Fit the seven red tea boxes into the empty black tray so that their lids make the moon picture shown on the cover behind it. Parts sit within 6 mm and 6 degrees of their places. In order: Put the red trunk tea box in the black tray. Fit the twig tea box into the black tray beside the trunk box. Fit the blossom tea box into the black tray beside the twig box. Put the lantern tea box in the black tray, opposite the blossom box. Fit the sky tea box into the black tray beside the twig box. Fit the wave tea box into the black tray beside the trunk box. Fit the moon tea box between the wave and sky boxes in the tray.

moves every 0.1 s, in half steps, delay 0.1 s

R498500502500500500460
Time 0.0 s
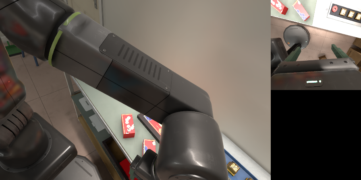C547 R521607271500600500582500443110e450499304

R500506510500496500460
R503516524500492500460
R506536546500484500500
R509556570500474500500
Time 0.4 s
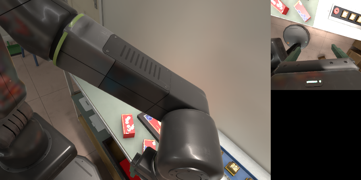C547 R522611276499600500586500449089e452500305

R511568584500470498476
R511570588500468498500
R511570588500468500500
R511568588500468500500
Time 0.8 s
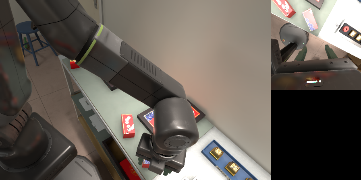C547 R525627295500600499596500471065e461503311

R511566584502468500500
R511562578502470500500
R508548560500478498500
R504530540500486498500
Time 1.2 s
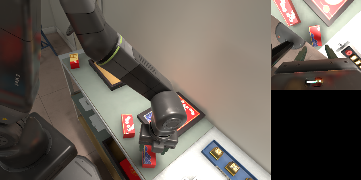C547 R528640311500600499600500492065e471509320

R501516520502492500500
R500508506
R498504500
hold
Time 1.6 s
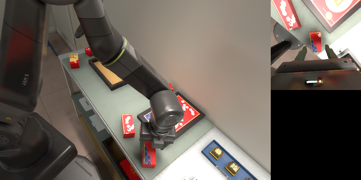C547 R529643314500600500600500496065e474510321

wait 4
R496498500
hold
hold
R498502500
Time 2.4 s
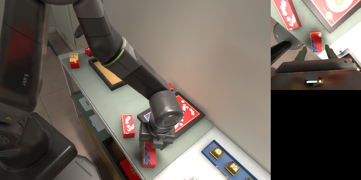C547 R528643314500600500600500496065e473510321

R498522500
R496544500500502498500
R498550500
R498546500
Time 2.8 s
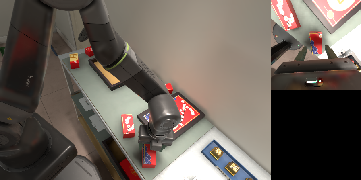C547 R528650314500600500600500495065e479514322

R498532500
R498518500500500500481
hold
R498500500
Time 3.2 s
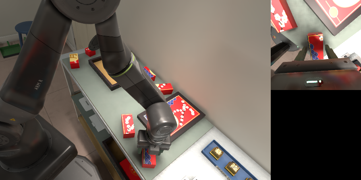C547 R528656314500600500600500495063e483517323

hold
R498496500
R498476500
R496452504
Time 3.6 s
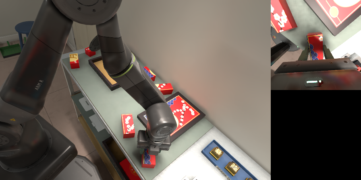C547 R528656314500600500600500495048e482516322

R489440518500498500500
R479438537500494500500
R462448565500490500500
R449462592500486500500
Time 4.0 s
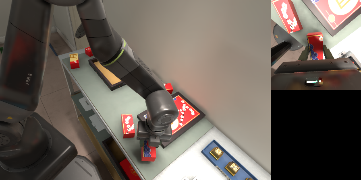C547 R525643320500600500600500498048e469508325

R446478604500484500500
R444492606500484500500
R444500604500484500500
R444500604502484500500
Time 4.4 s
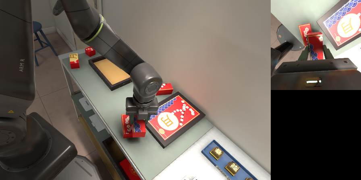C547 R513639343501600499600500510048e459505335

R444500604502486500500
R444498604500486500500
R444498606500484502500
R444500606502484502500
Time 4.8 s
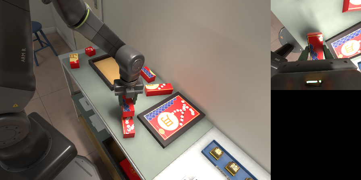C547 R501639366501600499598499521048e451505345

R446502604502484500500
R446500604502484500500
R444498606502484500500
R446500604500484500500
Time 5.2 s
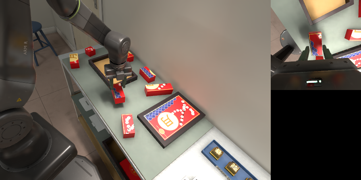C547 R489639390501600500594499533046e445507355

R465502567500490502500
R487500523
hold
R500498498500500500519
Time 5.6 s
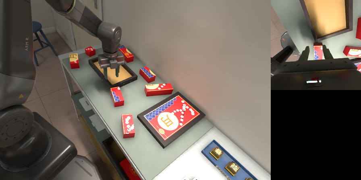C547 R483639402500600499592500539046e442509360

R504502490
R511506478500502500500
R522510457502506500500
R532516439502508500500
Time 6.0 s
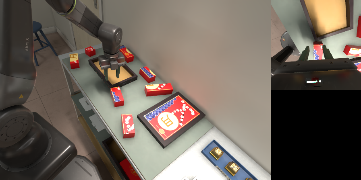C547 R485640398500600499593500538064e444508358

R530516443502508500500
R518510459
R509506478500502500500
R502504492
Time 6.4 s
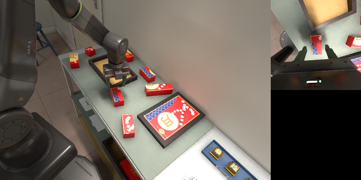C547 R490643388500600500594500533065e448508356

R500504498
hold
hold
R498502500
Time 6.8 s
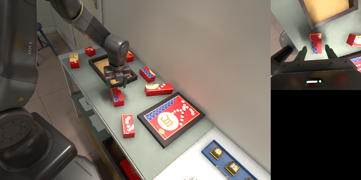C547 R491644387500600500594500533065e449509356

R498522496500502500500
R500542494
R502548494500502500500
R500544496
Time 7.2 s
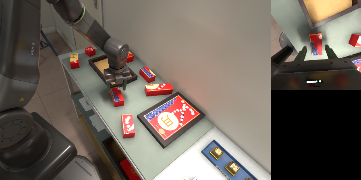C547 R491651387500600500595500532065e453513361

R498532498
R498520498500500498481
hold
hold
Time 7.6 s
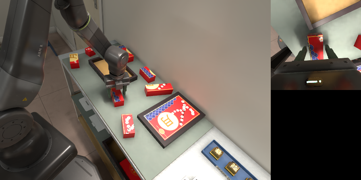C547 R491657386500600500595500532065e455516364

hold
hold
hold
R500496500
R500476500
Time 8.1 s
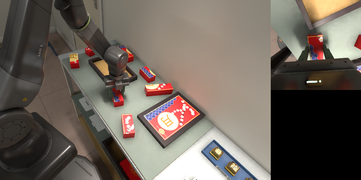C547 R491657386500600500595500532048e455516364

R498452498
R498436498
R496434502
R491448514500498500500
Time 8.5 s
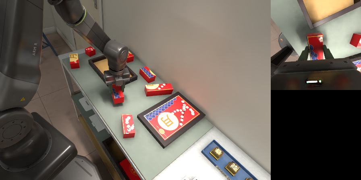C547 R491648386501600500595500532048e451511359

R481468533500494500500
R466484563500490502500
R453492590500486502500
R446498600500486500500
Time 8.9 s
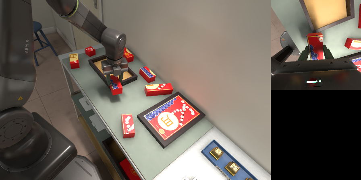C547 R485640397500600500593500537048e443509360

R446500598500486500500
R448498598502484500500
R448498598502484500500
R446498598502484500500
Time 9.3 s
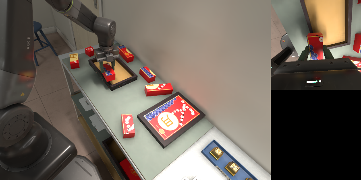C547 R474640420500600500588500548048e437514370

R448498598502486500500
R451504592500486500500
R455510582500488502500
R468514559502490502500
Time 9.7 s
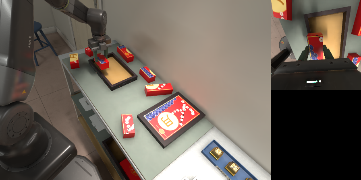C547 R462641441500600499582500557048e431521381

R481516533502494500500
R492512512
R498508502
hold
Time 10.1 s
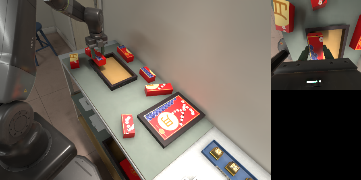C547 R459644449500600500580500560048e430524385

hold
hold
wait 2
R504498496
hold
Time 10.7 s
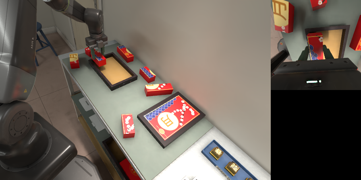C547 R459645449500600500580500560048e431524385

R502498496
hold
hold
R502508498
R502520498
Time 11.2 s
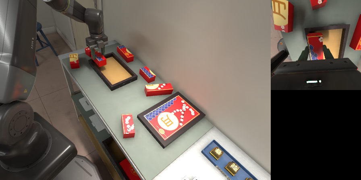C547 R459646448500600500580500560048e431525385

R502526498
R500524498
R494524498
R488524498
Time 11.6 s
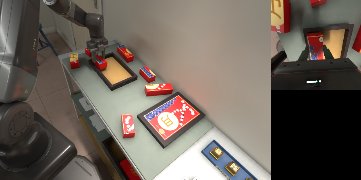C547 R459652448500600500580500560048e431528388

R492520498
R496514498
R498506498
hold
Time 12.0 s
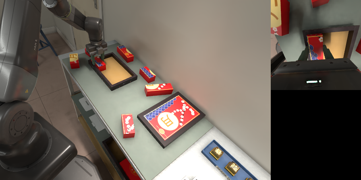C547 R458655449500600500580500560048e431529390

hold
R500500498500500500508
hold
hold
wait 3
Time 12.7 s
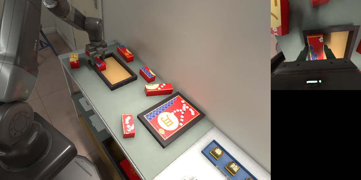C547 R458655449500600500580500560056e431529390

R500486498
R500464498
R496450504500498500509
R489448518
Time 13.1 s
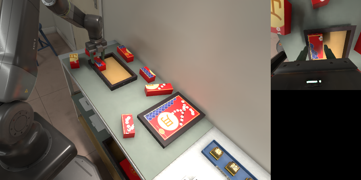C547 R457649449500600500579500561056e430526387

R478460541500494500500
R462476565500490500500
R455490580500488500500
R451496584500488500500
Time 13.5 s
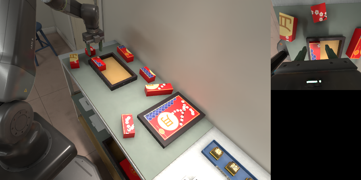C547 R450643463501600500575500566065e426530392

R453498580502488502500
R457498574502490502500
R466498559500492500500
R477500539500494500500
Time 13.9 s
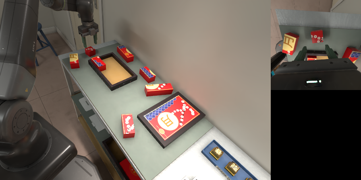C547 R441643478500600500570500571065e422538398

R489500518502496500500
R496502504
hold
hold
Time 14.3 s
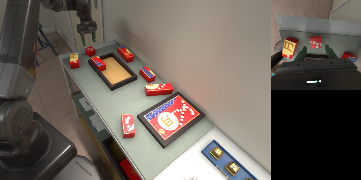C547 R439644482500600500569500573065e420543402

hold
R502522498500498500500
R502544498
R500552498500498500500
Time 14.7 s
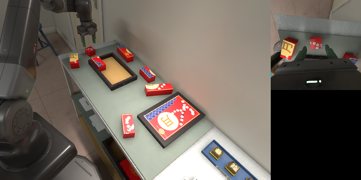C547 R439649482500600500568500573065e420545403

R500542498
R500530498
R502518498500500500481
hold
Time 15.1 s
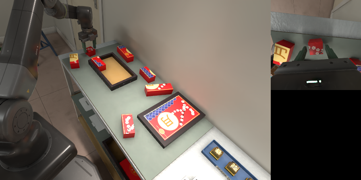C547 R439657482500600500567500574065e420549406

R500500498
hold
hold
hold
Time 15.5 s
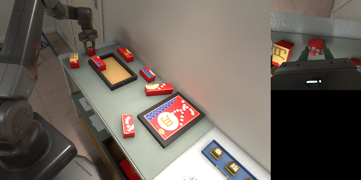C547 R439657482500600500567500574048e420549406

R500494498
R500476498502500500497
R502452496502498500500
R510438488500490500500
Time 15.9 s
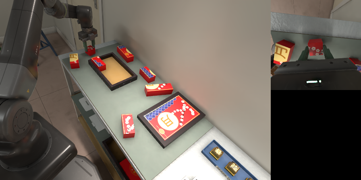C547 R439652482500600500567499574048e420546404

R521436479500478500500
R537448465500460502500
R548462452500442500500
R554478448500436500500
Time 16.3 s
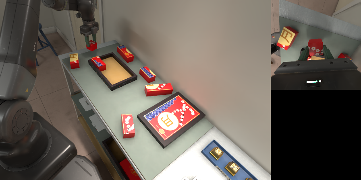C547 R447641475500600500542500591048e424537397

R554490448500436500500
R554498448500436500500
R554498448500434500500
R554498448500434498500
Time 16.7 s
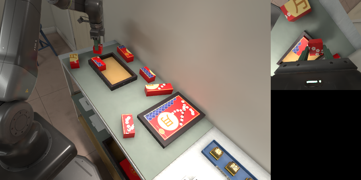C547 R459640464499600500493500600048e430531391

R554498448500436498500
R550500450500440500500
R546500454500446500500
R535502467500460500500
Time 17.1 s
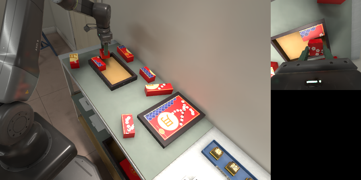C547 R470640454500600500450499586048e436527386

R519506479498476500500
R508506490500488498500
R502504496
R500502498500500500500
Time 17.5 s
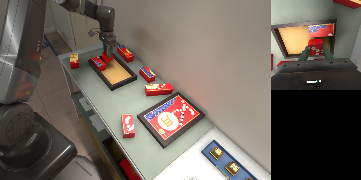C547 R473642451500600500440500580048e438526386

hold
hold
hold
R500512500
R500524500
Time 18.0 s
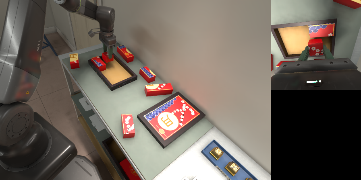C547 R473642451500600500440500580048e438527387

R500526498
R498518496
R498518496
R498522498
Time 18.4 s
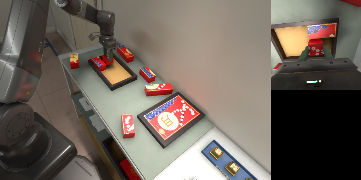C547 R472648451500600500440500580048e438530389

R498524496
R496524494
R496520494
R500514498
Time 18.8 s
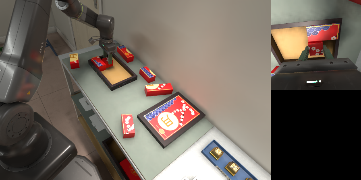C547 R472653451500600500440500580048e439532391

R500508498
hold
hold
R500500498500500500508
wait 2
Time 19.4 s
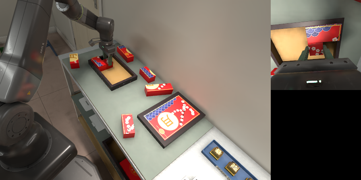C547 R472655451500600500440500580048e439533392

hold
R500486498
R500464498
R502452488500506500509
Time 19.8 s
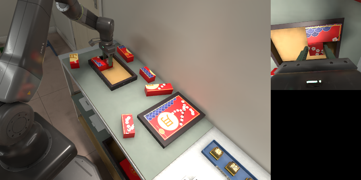C547 R472653451500600500440500580056e438531390

R507450472500516500500
R518460445500530500500
R531476413500548500500
R538488394500558500500
